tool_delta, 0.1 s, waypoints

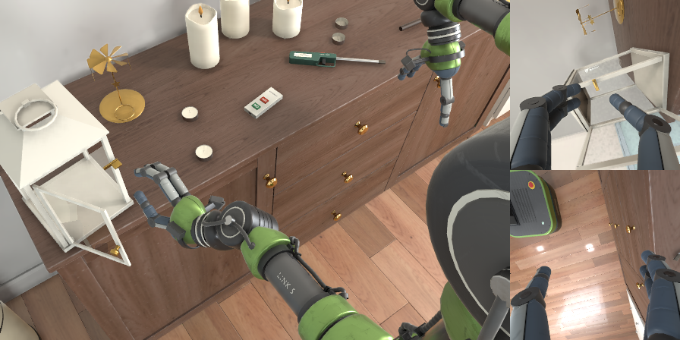R 375 801 752, 0 100 0, -37 0 93, 126, tips 0 -75 146, 12 74 147, -12 74 147. L -193 767 496, -76 0 65, -27 91 -32, 41, tips 0 30 145, 12 -28 147, -12 -28 147. Camera 925, 1 82 57, 100 -1 0

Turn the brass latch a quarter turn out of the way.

R500501500500500500500 L500502519500500512486t500492500i500507500m500507500
